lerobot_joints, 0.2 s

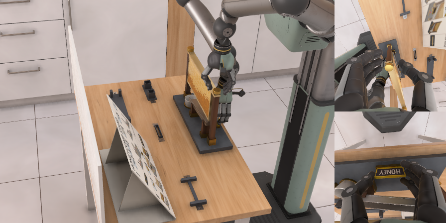R joints 83 1 -129 114 -58 -29 110, 321 -21 60, 14 0 -99, 1 100 0, 65, tips 0 -42 145, 23 31 146, 0 41 147, -23 30 146. L joints 127 32 -124 131 -61 15 -17, 404 151 326, 0 0 -100, 94 -35 0, 37, tips 0 28 145, 23 -26 147, 0 -26 146, -23 -26 146. Torso joints 853. Base. Camera 986 1497 1266, -23 -78 -59, -97 26 3
{"right_j1.pos": 82.7, "right_j2.pos": 1.2, "right_j3.pos": -129.3, "right_j4.pos": 113.7, "right_j5.pos": -58.4, "right_j6.pos": -29.3, "right_j7.pos": 109.9, "right_grip.pos": 52, "right_thumb_x.pos": 0.0, "right_thumb_y.pos": -42.5, "right_thumb_z.pos": 145.0, "right_index_x.pos": 23.0, "right_index_y.pos": 30.5, "right_index_z.pos": 146.2, "right_middle_x.pos": 0.0, "right_middle_y.pos": 40.7, "right_middle_z.pos": 146.8, "right_ring_x.pos": -23.0, "right_ring_y.pos": 30.1, "right_ring_z.pos": 146.3, "left_j1.pos": 127.2, "left_j2.pos": 32.3, "left_j3.pos": -124.3, "left_j4.pos": 130.9, "left_j5.pos": -60.6, "left_j6.pos": 15.4, "left_j7.pos": -17.2, "left_grip.pos": 29, "left_thumb_x.pos": 0.0, "left_thumb_y.pos": 28.0, "left_thumb_z.pos": 145.1, "left_index_x.pos": 23.0, "left_index_y.pos": -26.2, "left_index_z.pos": 146.9, "left_middle_x.pos": 0.0, "left_middle_y.pos": -26.2, "left_middle_z.pos": 146.5, "left_ring_x.pos": -23.0, "left_ring_y.pos": -25.8, "left_ring_z.pos": 146.2, "t1.pos": 852.9, "forward.pos": 0.0, "left.pos": 0.0, "turn_left.pos": 0.0}

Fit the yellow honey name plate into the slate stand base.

{"right_j1.pos": 82.6, "right_j2.pos": 1.2, "right_j3.pos": -129.4, "right_j4.pos": 113.6, "right_j5.pos": -58.4, "right_j6.pos": -29.3, "right_j7.pos": 109.8, "right_grip.pos": 55, "right_thumb_x.pos": 0.0, "right_thumb_y.pos": -45.0, "right_thumb_z.pos": 145.1, "right_index_x.pos": 23.0, "right_index_y.pos": 32.4, "right_index_z.pos": 146.2, "right_middle_x.pos": 0.0, "right_middle_y.pos": 43.6, "right_middle_z.pos": 147.2, "right_ring_x.pos": -23.0, "right_ring_y.pos": 32.1, "right_ring_z.pos": 146.3, "left_j1.pos": 127.2, "left_j2.pos": 32.3, "left_j3.pos": -124.3, "left_j4.pos": 130.9, "left_j5.pos": -60.6, "left_j6.pos": 15.5, "left_j7.pos": -17.2, "left_grip.pos": 29, "left_thumb_x.pos": 0.0, "left_thumb_y.pos": 27.9, "left_thumb_z.pos": 145.2, "left_index_x.pos": 23.0, "left_index_y.pos": -26.0, "left_index_z.pos": 146.4, "left_middle_x.pos": 0.0, "left_middle_y.pos": -26.6, "left_middle_z.pos": 146.4, "left_ring_x.pos": -23.0, "left_ring_y.pos": -25.7, "left_ring_z.pos": 146.2, "t1.pos": 852.8, "forward.pos": 0.0, "left.pos": -0.1, "turn_left.pos": 0.0}
